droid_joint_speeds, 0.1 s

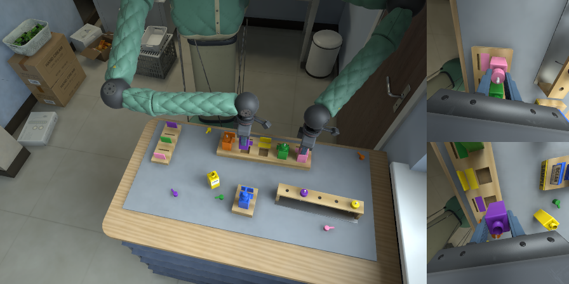R joints 65 14 -84 101 -115 94 5, 645 164 155, 1 0 -100, 98 -19 1, 39. L joints 90 64 -118 109 80 -64 -63, 672 413 117, -1 0 -100, 94 -35 0, 27. Torso joints 888. Base. Camera 1351 107 1159, -56 -6 -82, -3 100 -5

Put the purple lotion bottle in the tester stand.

[-0.21, -0.02, -0.06, -0.07, -0.20, -0.12, 0.00, 0.69, 0.06, -0.03, -0.11, -0.01, -0.01, 0.05, -2.05, 0.82, 0.012, 0.000, 0.000, 0.00]
